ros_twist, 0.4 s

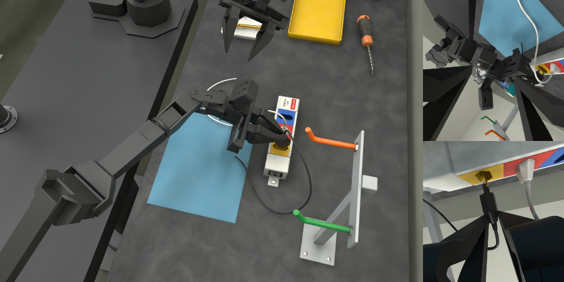R 523 47 93, 95 -4 -31, 3 100 -4, 12. L 403 176 191, -14 -84 -53, 89 13 -44, 52. Camera 496 -371 789, -15 47 -87, 97 24 -3

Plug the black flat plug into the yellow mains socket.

right_twist: {linear: {x: 0.000, y: 0.001, z: -0.010}, angular: {x: 0.00, y: 0.00, z: 0.01}}
right_gripper: {position: 0.002}
left_twist: {linear: {x: -0.001, y: 0.001, z: 0.000}, angular: {x: 0.00, y: 0.00, z: 0.00}}
left_gripper: {position: 0.052}
